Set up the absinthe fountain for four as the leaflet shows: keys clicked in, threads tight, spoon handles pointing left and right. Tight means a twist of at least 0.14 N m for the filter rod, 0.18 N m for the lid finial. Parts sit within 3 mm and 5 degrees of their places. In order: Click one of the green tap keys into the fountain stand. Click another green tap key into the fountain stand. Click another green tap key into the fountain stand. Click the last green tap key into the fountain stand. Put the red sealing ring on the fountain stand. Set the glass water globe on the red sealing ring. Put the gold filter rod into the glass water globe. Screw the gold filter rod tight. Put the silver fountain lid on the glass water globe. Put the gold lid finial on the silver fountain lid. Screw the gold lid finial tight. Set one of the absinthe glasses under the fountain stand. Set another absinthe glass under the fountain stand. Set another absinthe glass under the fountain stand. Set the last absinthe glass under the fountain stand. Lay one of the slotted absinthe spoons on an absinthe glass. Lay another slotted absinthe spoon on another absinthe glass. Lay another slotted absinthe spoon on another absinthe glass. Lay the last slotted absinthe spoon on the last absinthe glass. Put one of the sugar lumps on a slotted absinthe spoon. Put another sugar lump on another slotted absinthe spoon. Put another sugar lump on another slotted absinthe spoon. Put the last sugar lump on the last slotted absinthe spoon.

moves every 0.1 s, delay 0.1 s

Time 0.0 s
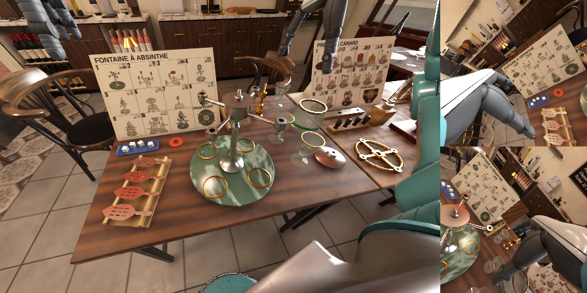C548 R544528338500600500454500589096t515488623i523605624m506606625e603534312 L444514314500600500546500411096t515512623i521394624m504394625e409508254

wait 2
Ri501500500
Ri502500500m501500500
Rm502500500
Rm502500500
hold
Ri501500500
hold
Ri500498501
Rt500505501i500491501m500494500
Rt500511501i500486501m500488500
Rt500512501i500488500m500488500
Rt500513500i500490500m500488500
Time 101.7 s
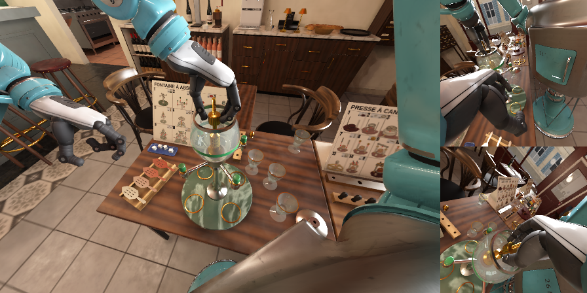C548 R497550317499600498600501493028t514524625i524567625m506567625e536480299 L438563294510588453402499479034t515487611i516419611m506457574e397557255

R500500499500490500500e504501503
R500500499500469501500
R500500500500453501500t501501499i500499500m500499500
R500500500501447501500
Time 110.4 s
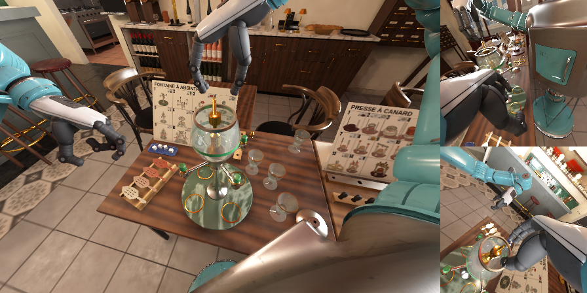C548 R499534318498600496402499521044t515517624i524577625m506577625e593510315 L438563294510588453402499478034t515487611i516419611m506457574e397557255

R542520524493482503500e524531494
R540531521493482502500
R537537517493482501500
R534542510494481500500
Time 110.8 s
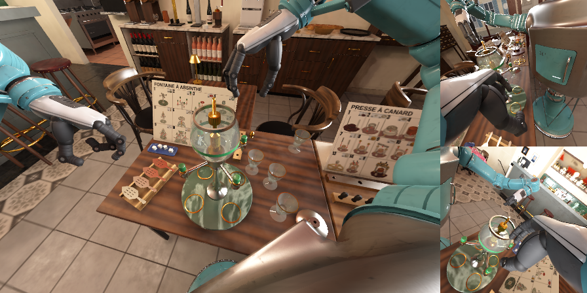C548 R518543329496599483400494493046t515516624i523577625m506577625e603523313 L438563294510588453402499478034t515487611i516419611m506457574e397557255

R530545504495481500500
R528547497497481500500
R527547492498481499500
R526546487499481499500
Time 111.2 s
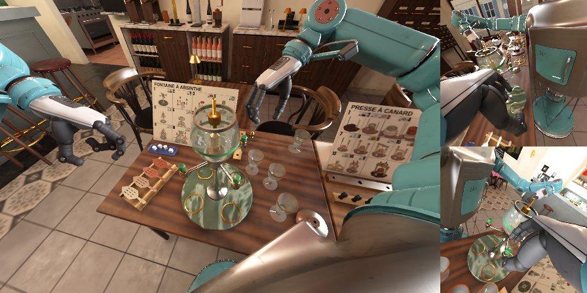C548 R531563329501597476406492466046t515516624i523577625m506577625e607532311 L438563294510588453402499478034t515487611i516419611m506457574e397557255

R526545482501482499500
R528543478502482500500
R529540475503481500500
R530537473504482501500
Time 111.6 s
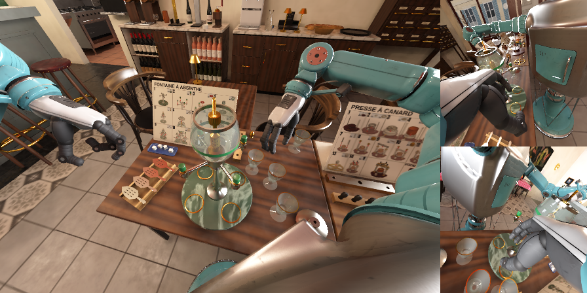C548 R543582321507597479419493442046t515516624i523577625m506577625e612538306 L438563294510588453402499478034t515487611i516419611m506457574e397557255

R530536471504482502500
R531535469504482502500
R532534468504483503500
R532533468504483503500e517506468 Le500499500
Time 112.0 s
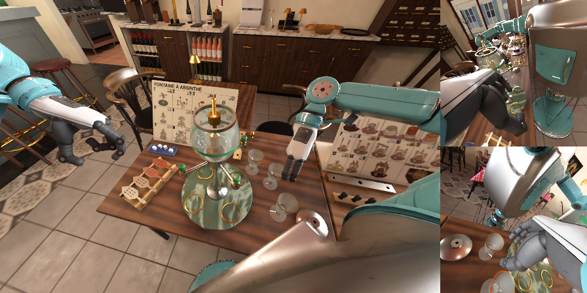C548 R557597309509599487437496422046t515516624i523577625m506577625e619541296 L438563294510588453402499478034t515487611i516419611m506457574e397557255

R531533468504483504500
R530534469504484504500
R531535469504484504500
R528537471503485504500
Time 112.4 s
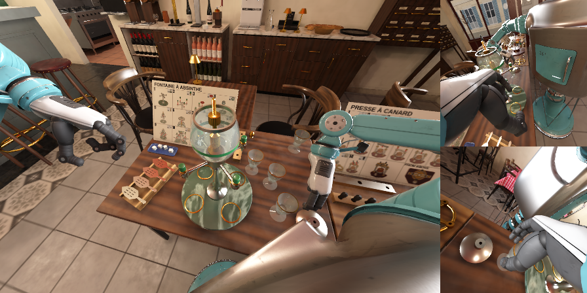C548 R570612296505600495458497409046t515516624i523577625m506577625e626543282 L438563294510588453402499478034t515487611i516419611m506457574e396557255

R525540474503486504500e505500482
R518536481502489503500
R510528490501493502500
R504516496
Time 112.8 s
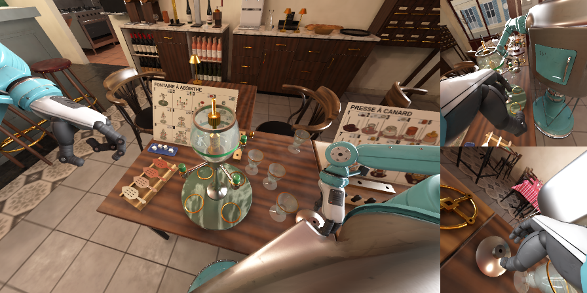C548 R579627287500600499474499403046t515516624i523577625m506577625e628543275 L438563294510588453402499478034t515487611i516419611m506457574e396557255

R501506499500499500500
hold
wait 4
R500499501
hold
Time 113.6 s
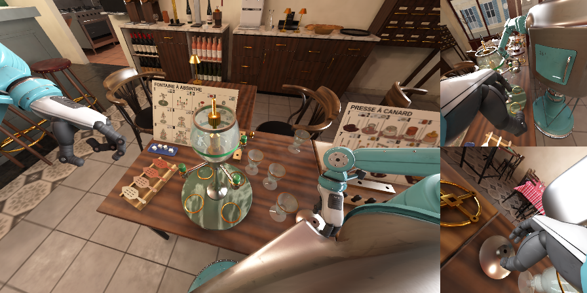C548 R580631286499600499477499403046t515516624i523577625m506577625e628543276 L438563294510588453402499478034t515487611i516419611m506457574e396557255

hold
hold
R500506501501500499500
R500512501501499499500t500503500i500498500m500497500e497498511
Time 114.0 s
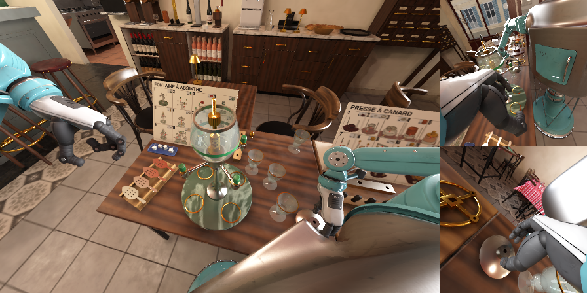C548 R580631286499600499477499403046t515516624i523577625m506577625e628543276 L438563294510588453402499479034t515487611i516419611m506457574e396557255

R501513500t500505500i500496500m500495500e495496515
R501512500i500496500m500495500
R500507500t500504500i500496500m500495500
Rt500503500i500496500m500495500
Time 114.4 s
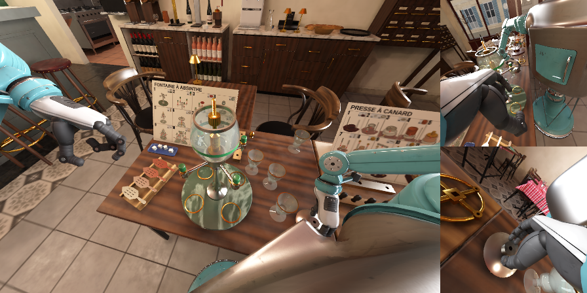C548 R580636286500600500478500402038t515520624i523574625m506573625e626543282 L438563294510588453402499479034t515487611i516419611m506457574e396557255

Rt500503500i500496500m500495500
Rt500503500i500496500m500495500
Rt500504500i500496500m500495500
Ri500496500m500495500
